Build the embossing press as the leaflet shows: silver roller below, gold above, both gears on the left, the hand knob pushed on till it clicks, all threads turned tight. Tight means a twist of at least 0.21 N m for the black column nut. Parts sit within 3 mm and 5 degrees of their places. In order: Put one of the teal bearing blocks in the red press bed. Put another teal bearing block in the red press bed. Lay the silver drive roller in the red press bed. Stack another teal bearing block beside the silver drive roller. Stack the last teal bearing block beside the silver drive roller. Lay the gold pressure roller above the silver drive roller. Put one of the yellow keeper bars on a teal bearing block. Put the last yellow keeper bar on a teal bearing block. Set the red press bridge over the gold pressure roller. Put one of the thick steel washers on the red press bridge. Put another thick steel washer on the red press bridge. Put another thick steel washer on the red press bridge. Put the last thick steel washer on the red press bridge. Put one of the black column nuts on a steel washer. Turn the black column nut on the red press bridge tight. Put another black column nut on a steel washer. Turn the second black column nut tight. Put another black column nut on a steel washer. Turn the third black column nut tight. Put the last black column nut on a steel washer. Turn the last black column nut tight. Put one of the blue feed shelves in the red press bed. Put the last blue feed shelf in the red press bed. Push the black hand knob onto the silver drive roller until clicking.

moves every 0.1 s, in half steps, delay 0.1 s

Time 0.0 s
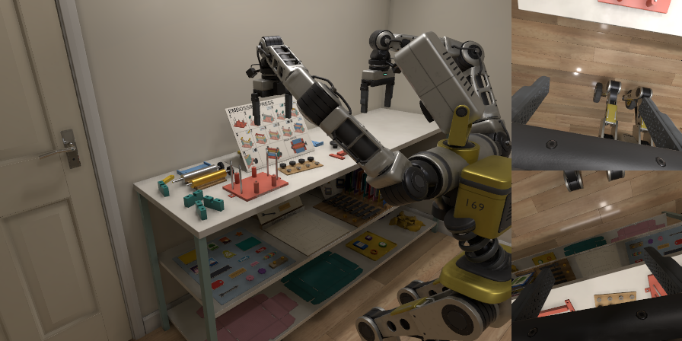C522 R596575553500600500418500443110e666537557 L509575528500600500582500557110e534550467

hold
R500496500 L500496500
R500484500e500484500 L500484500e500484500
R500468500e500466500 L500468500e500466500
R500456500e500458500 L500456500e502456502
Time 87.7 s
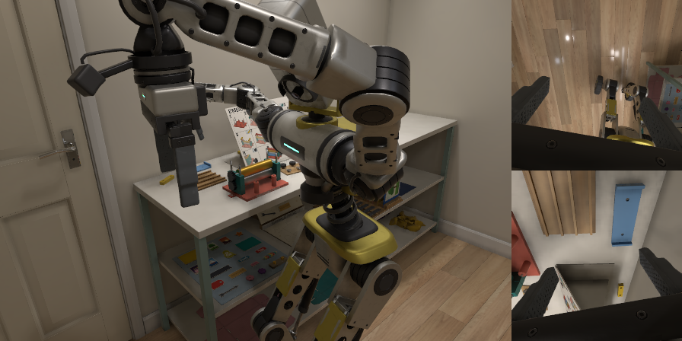C522 R428611615520595525421501561100e488568593 L471550357500600500459500591110e536524370

R499498524
hold
hold
hold
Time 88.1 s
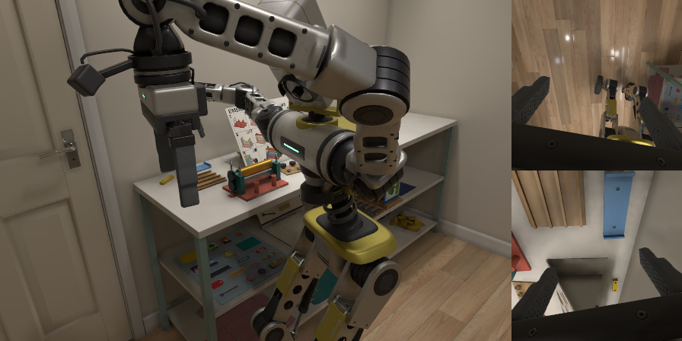C522 R428611622520594527421500561100e487568593 L471550357500600500459500591110e536524370

R490504483498502502500
R479508461496504503500
R464514433493506505500
R452518412491508509500
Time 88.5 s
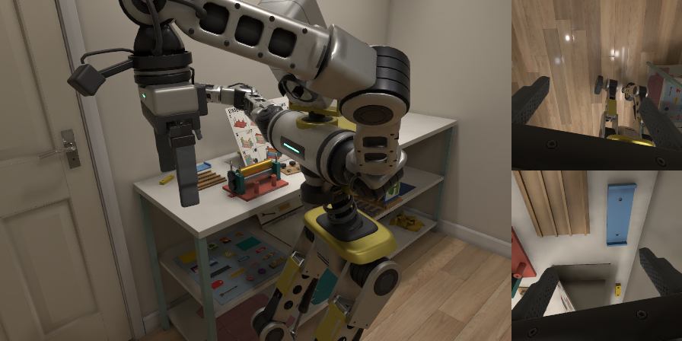C522 R426611618519595525422500562100e486568592 L471550357500600500459500591110e536524370

R444522396487508510500
R441524392484510512500
R439524390484512514500
R439522390484512516500
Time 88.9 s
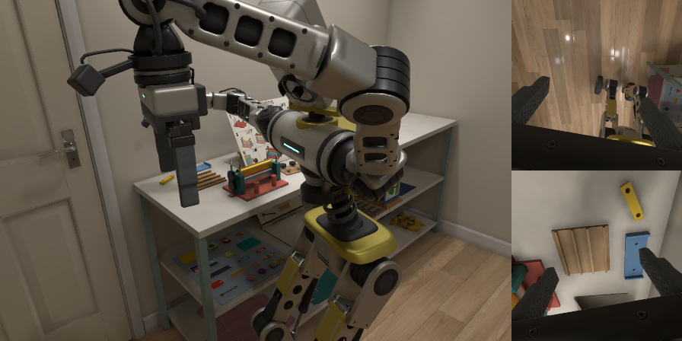C522 R413617593512598514427500568100e479572590 L471550357500600500459500591110e536524370

R439522390484514516500
R439522392484514518500
R439522392483514520500
R439522392483514520500
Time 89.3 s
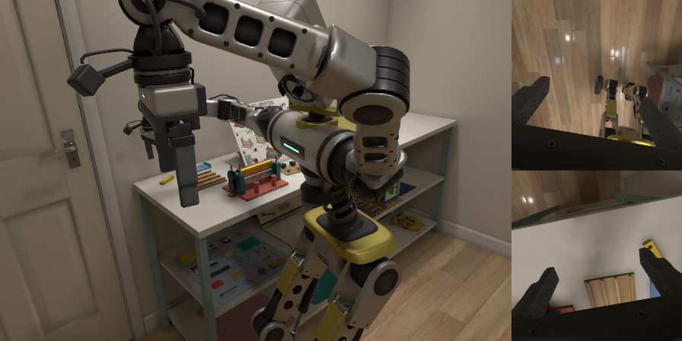C522 R400622569500600501434499575100e470577585 L471550357500600500459500591110e536524370

R439522390483514520500
R437522391483514522500e463520471
R437520393485514522500e463514469
R439520392487514523500e460520463
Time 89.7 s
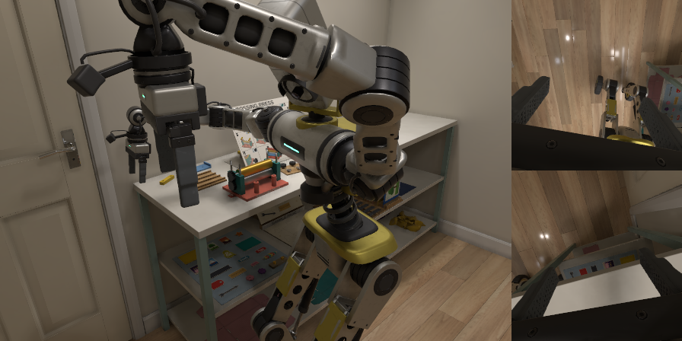C522 R386626544484598489443500582100e462582579 L471550357500600500459500591110e536524370

R439520392487514523500
R437520393487514521500
R436520395489514521500
R437520393489512521500
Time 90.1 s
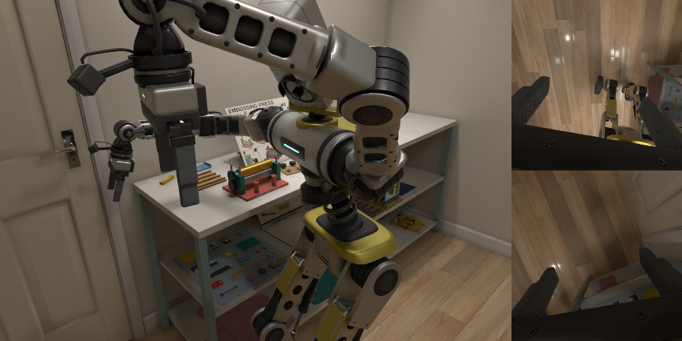C522 R373631520468593483453500588100e452587569 L471550357500600500459500591110e536524370

R438520396491512521500
R438518398491512521500
R442518400494510517500
R447518409496508516500
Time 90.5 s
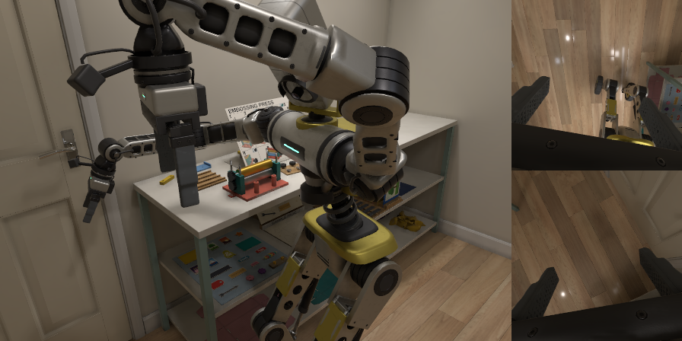C522 R359635496453586480461501592100e444593553 L471550357500600500459500591110e536524370

R458514430497506512500
R471510456499504508500
R484504480
R495500495500500502500
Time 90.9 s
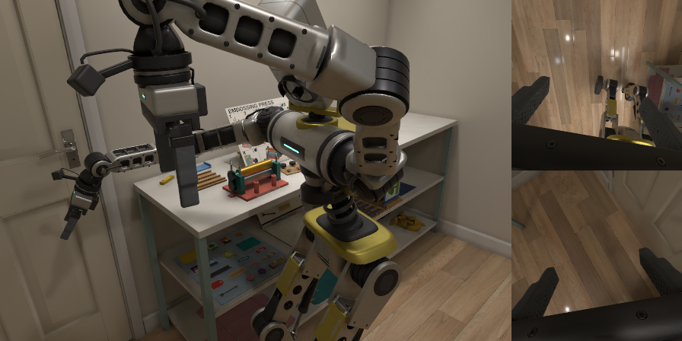C522 R352638482447582480464500593100e439595538 L471550357500600500459500591110e536524370

R500500502
hold
hold
hold
R500500502
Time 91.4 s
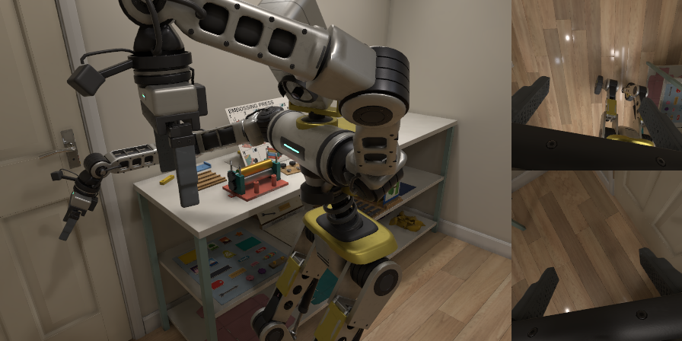C522 R351638482446582480464500593100e439595537 L471550357500600500459500591110e536524370

hold
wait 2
B504500499
B516500497
B531500495
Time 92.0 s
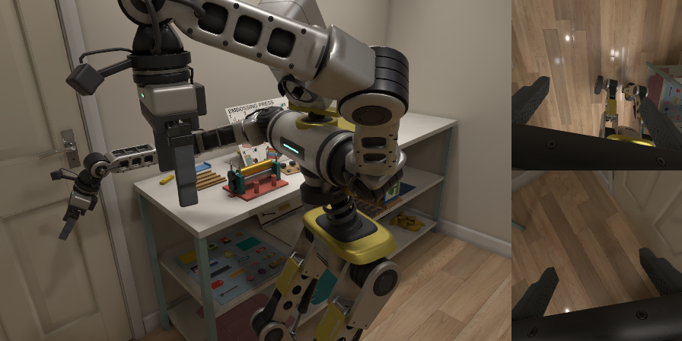C522 R351637483446582480464500593100e438595537 L471550357500600500459500591110e535524370

R496506500 B539500495
B535500495
B520500497
B505500496
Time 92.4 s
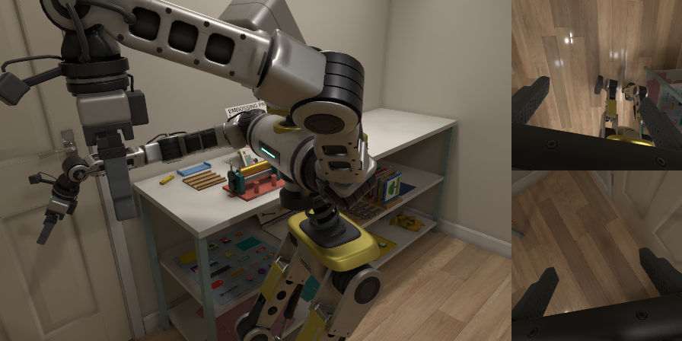C522 R336638479446582481466500594100e426595533 L454550351500600500460500592110e521524364

B498500489
B498500477
R498502502 L496502501 B499500465
R500502502 B500500455
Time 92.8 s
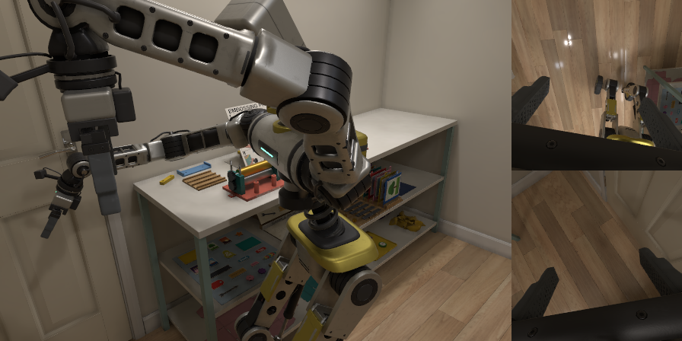C522 R337638489445582483471500596100e427595536 L449550355500600500465500594110e516524364

R502500502 B500500446
R500500502 L500498502 B501500439
R500502502 L498500502 B501500433
R500500502 B500500428
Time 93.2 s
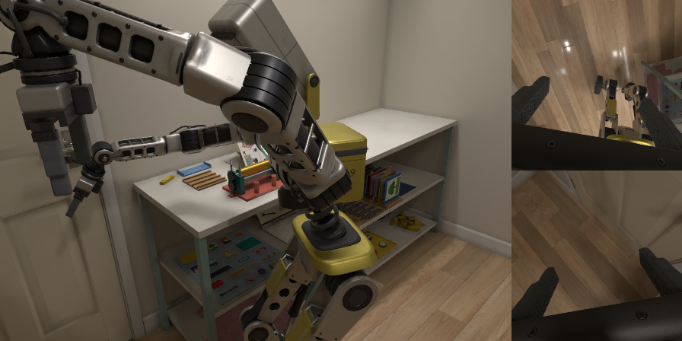C522 R342638517443582492485500599100e439595552 L433550368500600500479500598110e499524368

B500500424
B500500423
B500500424
L500500500 B500500427
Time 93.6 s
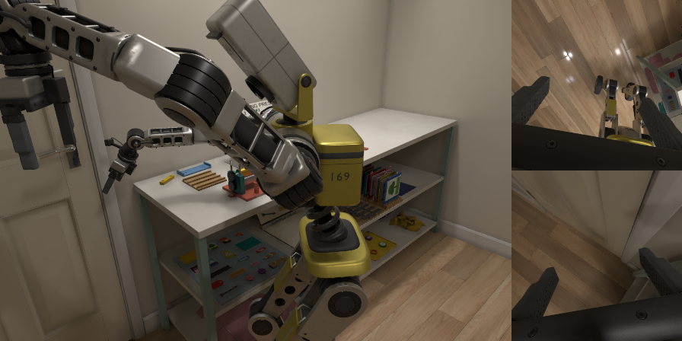C522 R361638564443582506511500599100e460595570 L409550397500600500505500600110e476524377

B501500432
B501500437
B500500444
R500500498 B500500453
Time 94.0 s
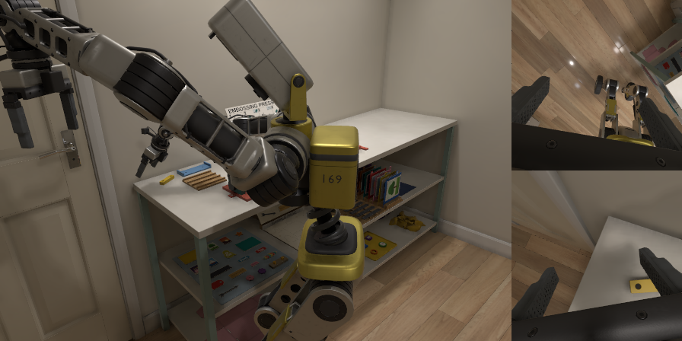C522 R381638593445582517529500596100e483595582 L398550420500600500523500597110e457524391

B500500463
R498500498 L500500498 B500500474
L500500496 B500500485
R496500498
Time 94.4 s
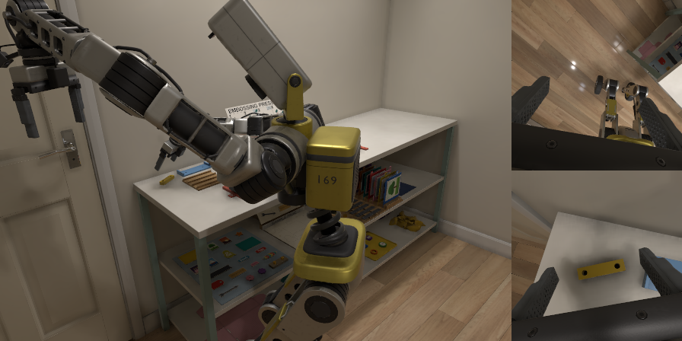C522 R397638610448582523541500591100e497595587 L393550436500600500535500594110e448524400

hold
hold
L500500500
hold
hold
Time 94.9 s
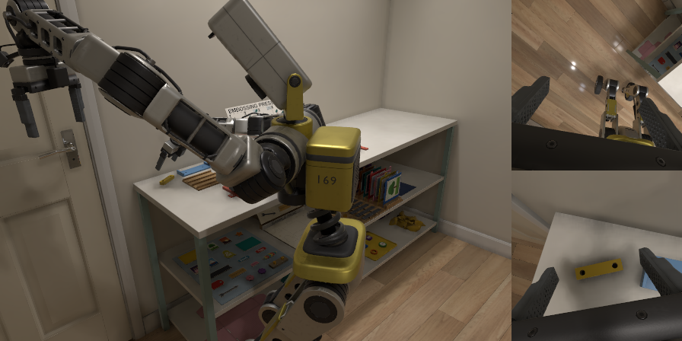C522 R397638610448582524541500591100e497595587 L393550436500600500535500593110e448524400

R498522498
R499544496500498500500
R497562494500496500500
R497564494
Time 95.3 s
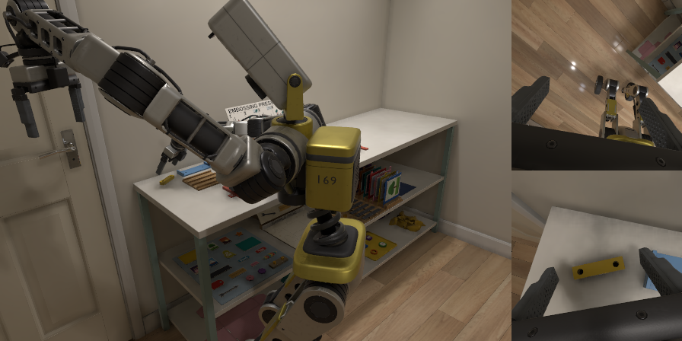C522 R397644610448582523540500592100e497597586 L393550436500600500536500593110e448524400

R499556496
R500538500
R500518500
hold
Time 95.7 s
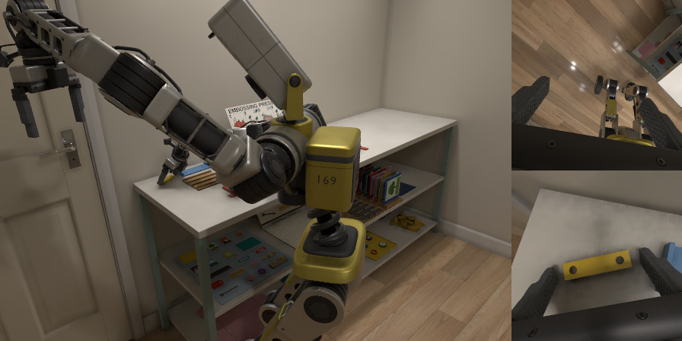C522 R397654609447582523539500592100e496602583 L393550436500600500536500593110e448524400

R500500500
R500500500500500500467
hold
hold
hold
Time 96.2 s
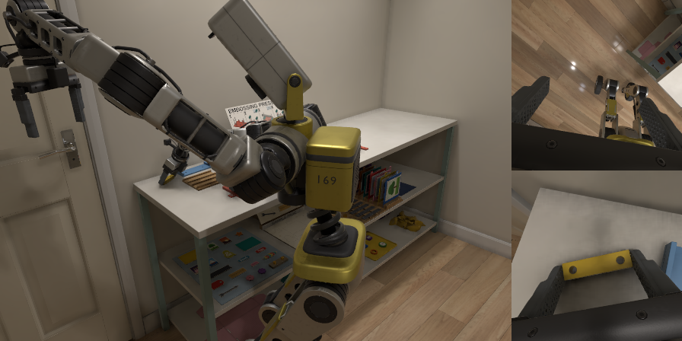C522 R396655609447582523539500592079e496602583 L393550436500600500536500593110e448524400

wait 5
R498500500
hold
hold
hold
R500480500500498500500
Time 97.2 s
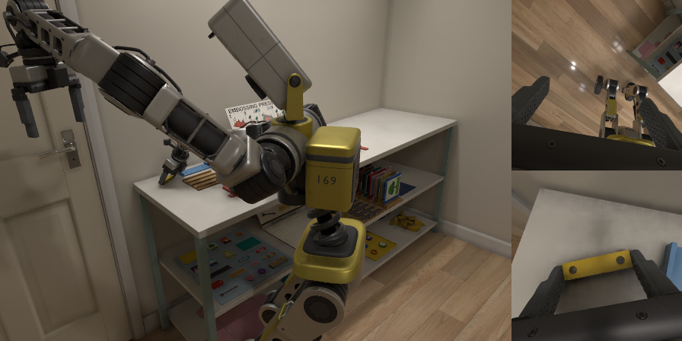C522 R396655609447582523539500592079e496602583 L393550436500600500536500593110e448524400

R506460499500496500500
R531444494500490500500
R560440487500484500500
R589450483498478500500
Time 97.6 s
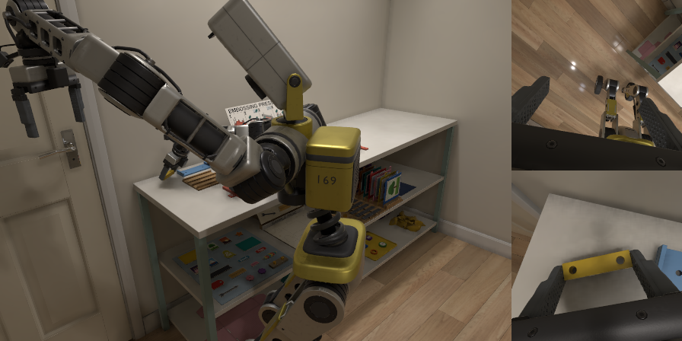C522 R399647608446582521536499593079e500600587 L393550436500600500536500593110e448524400

R606462477498472500500
R612470475498468500500
R614470476498466500500
R614470474498464498500
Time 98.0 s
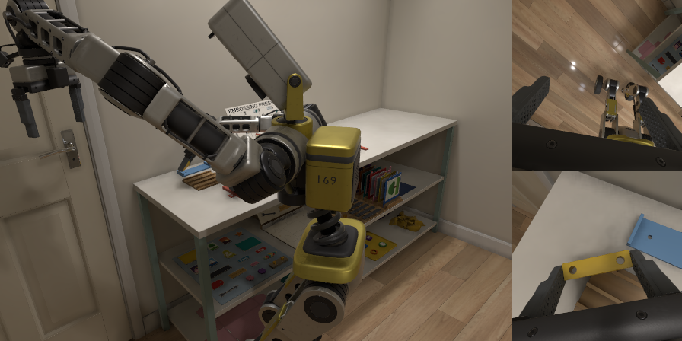C522 R421638604443581510517500599079e524595597 L393550436500600500536500593110e448524400

R614470474500464498500
R614470474500464500500
R616470474498462500500
R616468474498462500500
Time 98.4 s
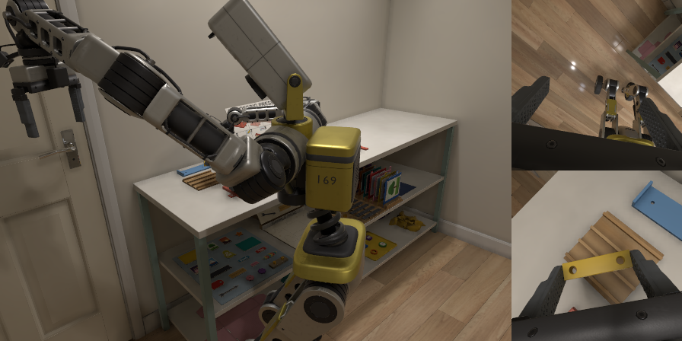C522 R443632599443582497494499600079e550583599 L393550436500600500536500593110e448524400

R614468474498462500500
R616470478500464500500e582428454
R617472484500464500500e579446447
R620474495498466500500e576460443
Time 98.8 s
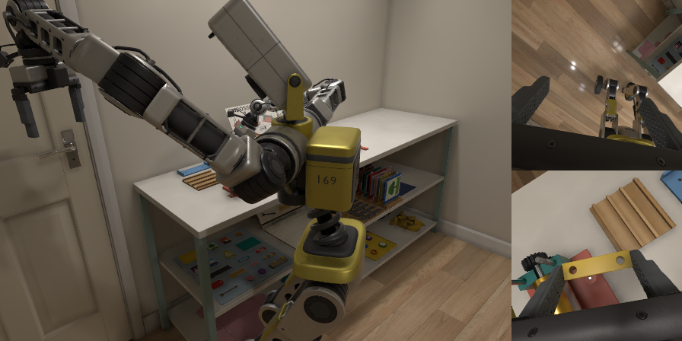C522 R471625594446582480464499593079e570565591 L393550436500600500536500593110e448524400

R618480506498468500500
R612486520498472500500
R601492529500478500500
R577496528500484500500
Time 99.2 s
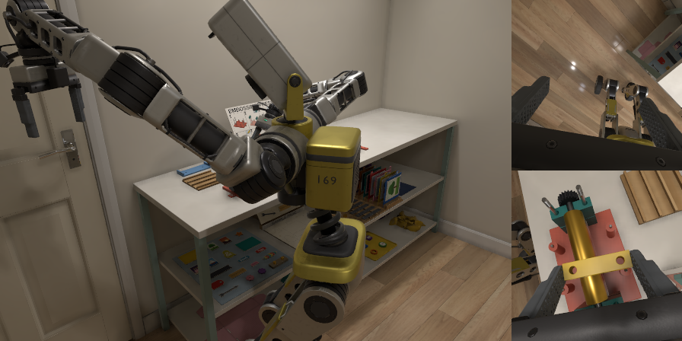C522 R497620595452582467443500582079e585558579 L393550436500600500536500593110e448524400

R550498522500490498500
R525500513500494498500
hold
hold
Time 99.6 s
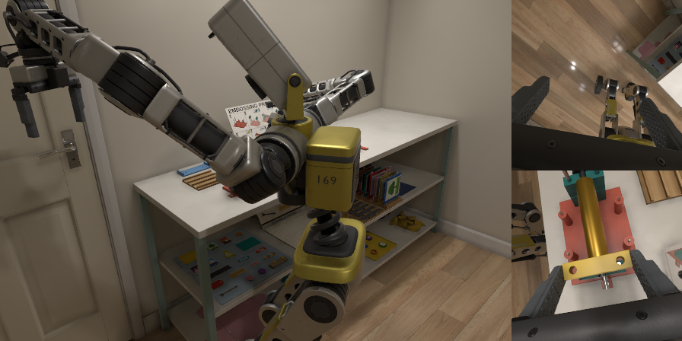C522 R509619599455582464437500577079e588557576 L393550436500600500536500593110e448524400

hold
R500502500
R500506500500502500500
R500510500
R500510500
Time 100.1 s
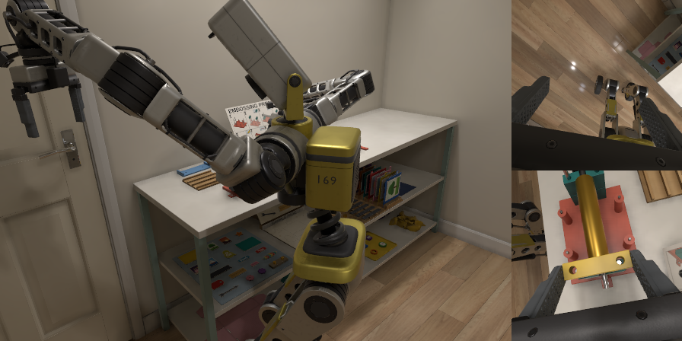C522 R509620600456582464437500577079e588558576 L393550436500600500536500593110e448524400

R500510500
R500510500
R500510500
R500510500
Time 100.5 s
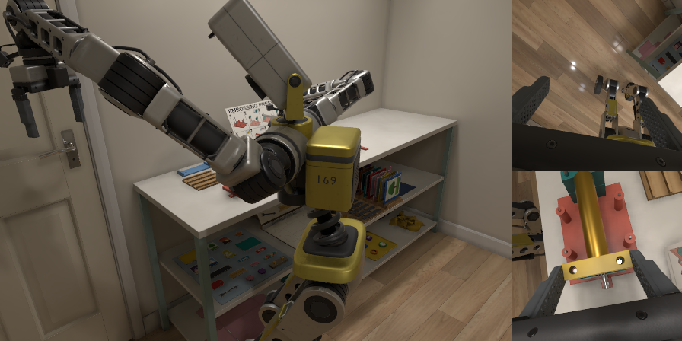C522 R509623600456582464437500577079e588558576 L393550436500600500536500593110e448524400

R500510500
R500510500
R500510500
R500510500
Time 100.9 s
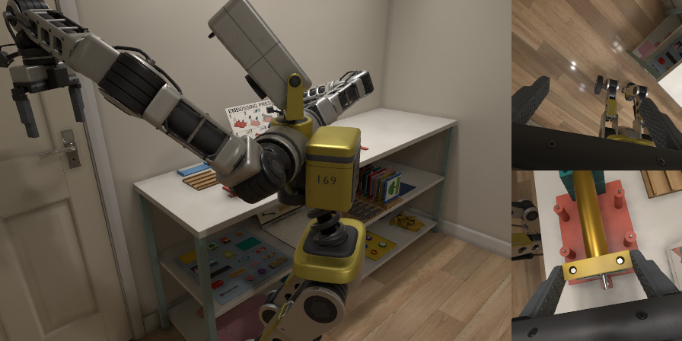C522 R509625600456582464437500577079e588558577 L393550436500600500536500593110e448524400

R500508500
R498506500500498500500
R498504500
R500502498500504500500
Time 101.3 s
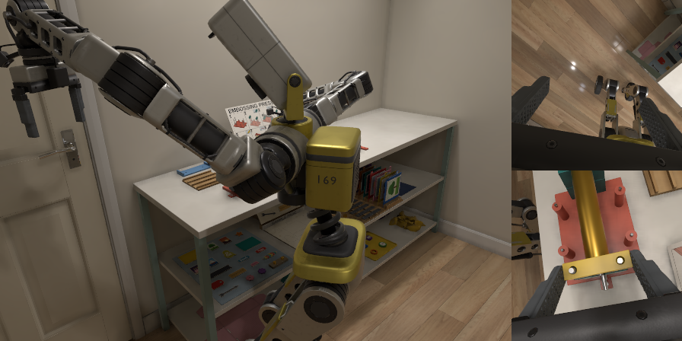C522 R509627600456582463436500577079e587559577 L393550436500600500536500593110e448524400

R502502498
R504502499500496500500
R502502502
R501502504500502500500
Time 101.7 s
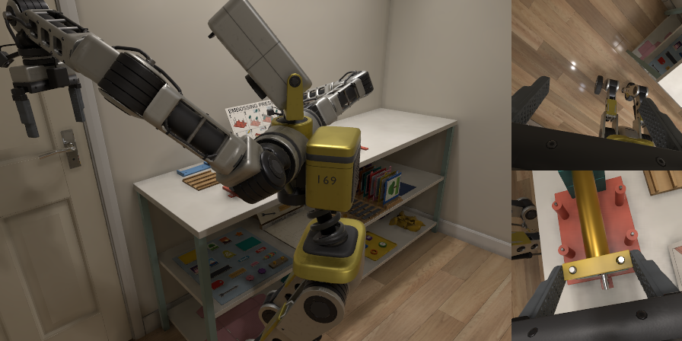C522 R509627599456582463436500577079e587558577 L393550436500600500536500593110e448524400

R500502504
R498502502
hold
hold
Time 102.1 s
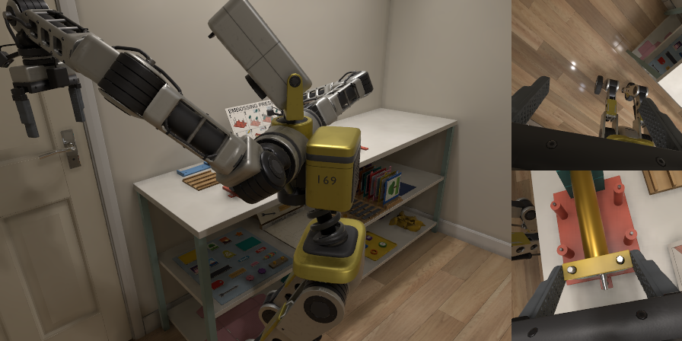C522 R509627600455582464437500578079e587559577 L393550436500600500536500593110e448524400

R500504500
R500508500
R500510500500498500500
R500510500
R500510500
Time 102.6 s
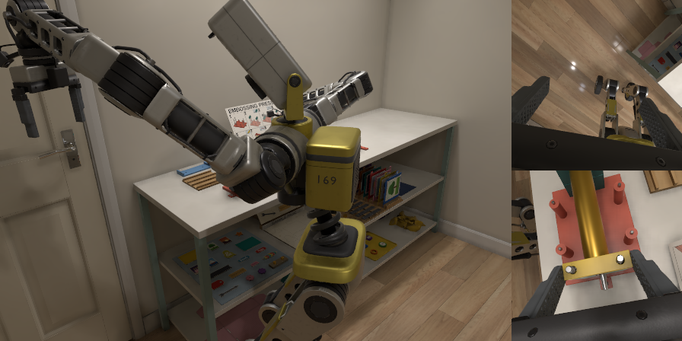C522 R509629600456582464437500577079e587559578 L393550436500600500536500593110e448524400

R500510500
R500510500
R500510500
R500510500
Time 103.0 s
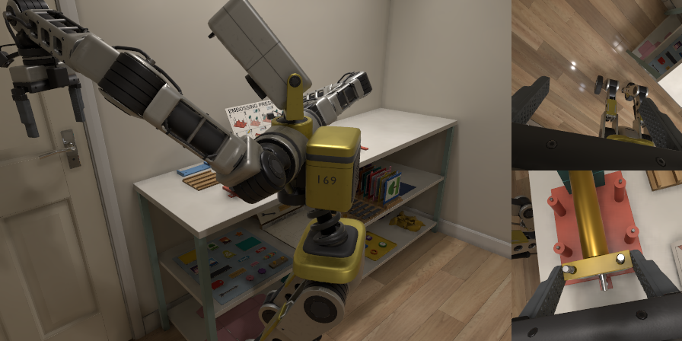C522 R509631600456582464436500577079e586559578 L393550436500600500536500593110e448524400

R500510500
R500508500
hold
hold
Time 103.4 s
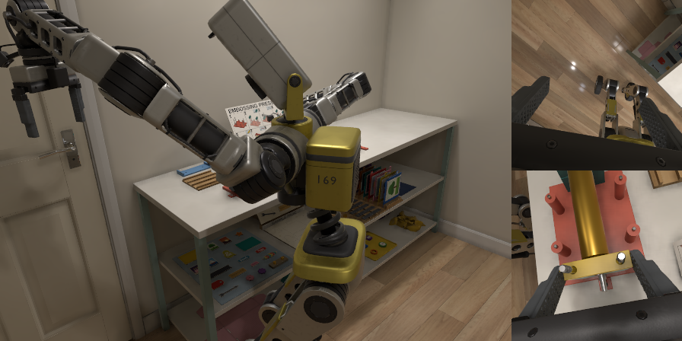C522 R509633600456582464436500577079e586560579 L393550436500600500536500593110e448524400

R500502500500500500515
hold
hold
hold
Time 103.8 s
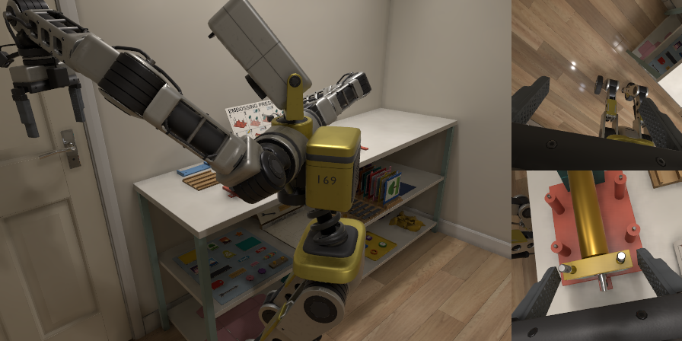C522 R509633600456582464436500577094e586560579 L393550436500600500536500593110e448524400

R500490500
R500476500
R500452500
R500426500
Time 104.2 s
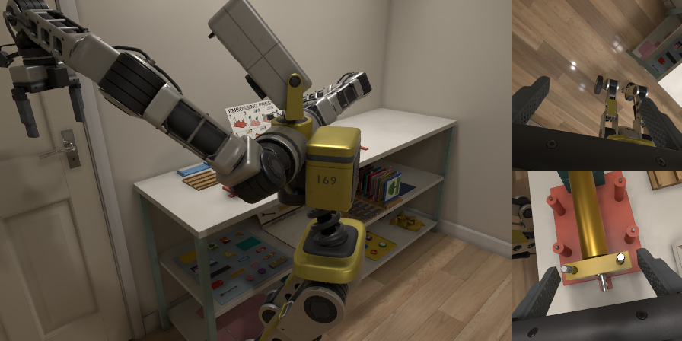C522 R509632600456582464436500577094e586559578 L393550436500600500536500593110e448524400

R500412498e514492482
R500408498
R500422500500500500460
R500444500500500500460
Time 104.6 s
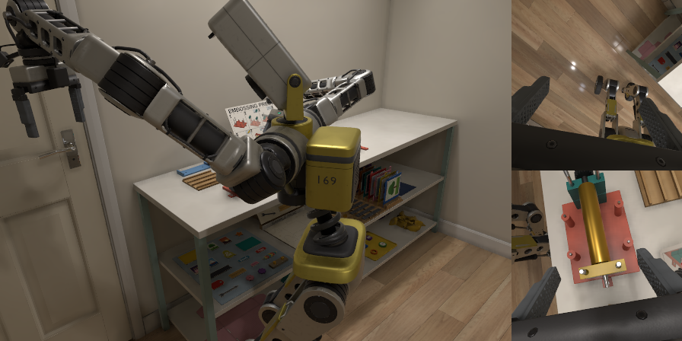C522 R509613599456582464436500577094e589557575 L393550436500600500536500593110e448524400

R498466500498500500462
hold
hold
hold
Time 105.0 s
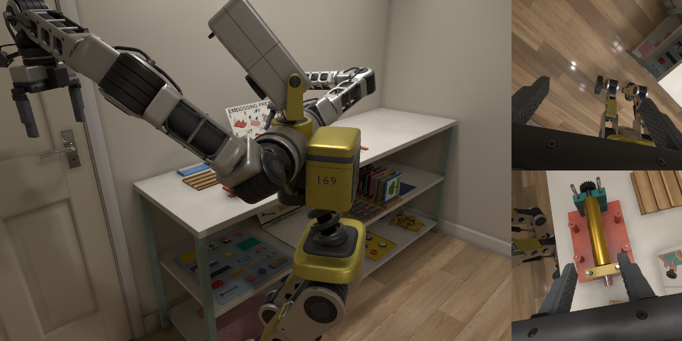C522 R509604600456582464436500577051e589556574 L393550436500600500536500593110e448524400

hold
R500500500
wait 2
B502500505
B508500516
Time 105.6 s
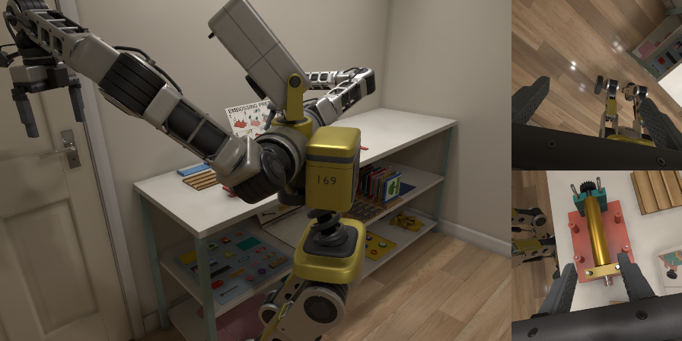C522 R509604599456582463436500577051e589556574 L393550436500600500536500593110e448524400

B514500526
L496502500 B514500526
B508500515
B501500509
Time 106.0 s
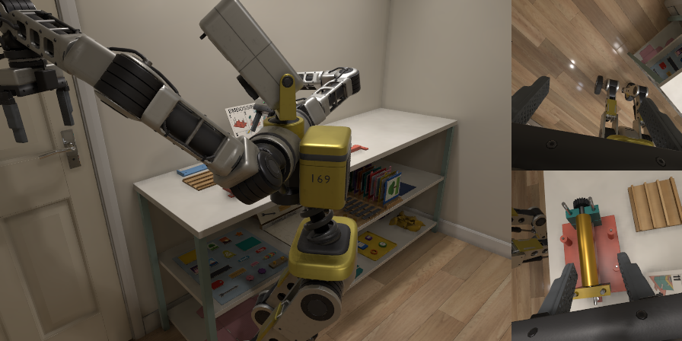C522 R495604600459582460431500573051e578556579 L390550429500600500529500596110e448524397

B499500514
B499500526
R496500500 B500500538
B500500549
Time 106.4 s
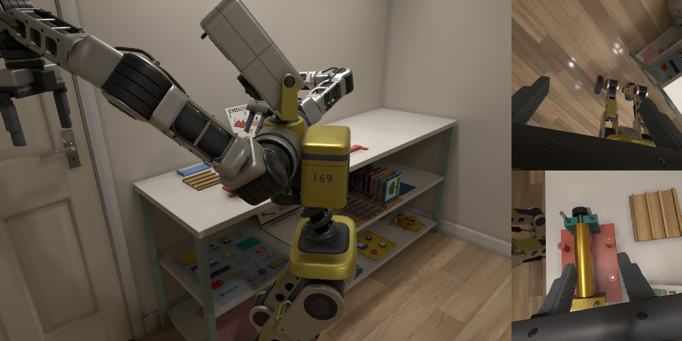C522 R488604598461582458427500568051e572556582 L393550421500600500523500597110e451524393

L502500498 B500500558
B500500565
R498500498 L500500498 B500500570
B500500573
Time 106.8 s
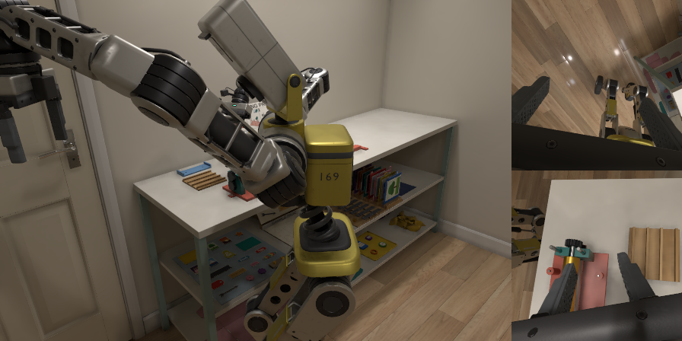C522 R465604589469582452416500554051e552556589 L405550398500600500505500600110e466524382

B500500575
B500500576
B500500574
B500500570
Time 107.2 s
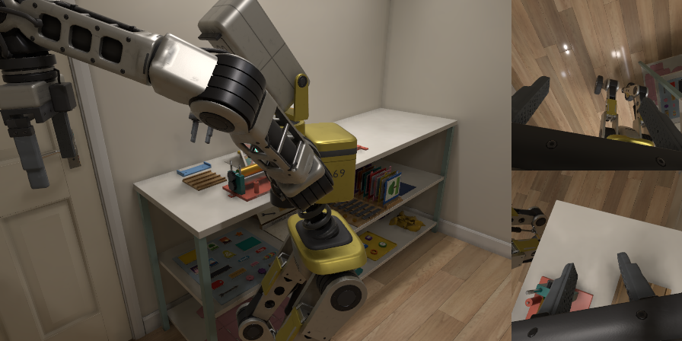C522 R439604572481582446406500533051e524556593 L425550372500600500482500598110e488524371

B500500565
B500500558
R500500502 B500500549
B500500538
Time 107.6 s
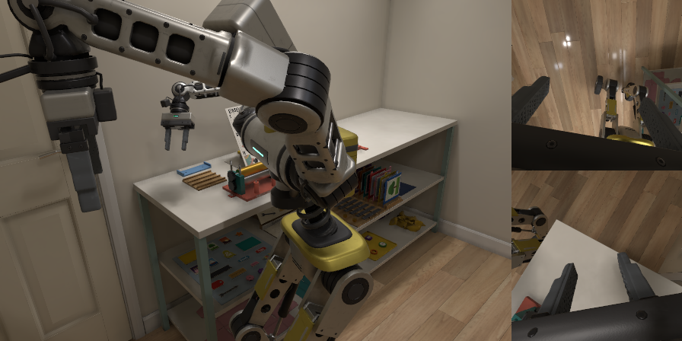C522 R421604554492582443401500514051e500556590 L446550355500600500463500593110e509524366

B500500528
R502500502 L498500502 B500500517
hold
L498500502
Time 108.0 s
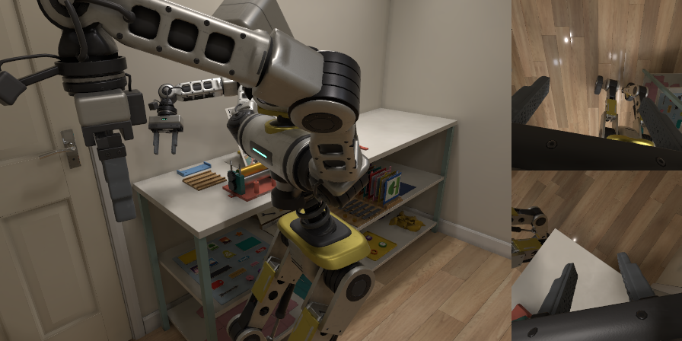C522 R415604547496582443400500507051e489556588 L455550350500600500456500590110e519524365

hold
hold
hold
R503504508500514502500
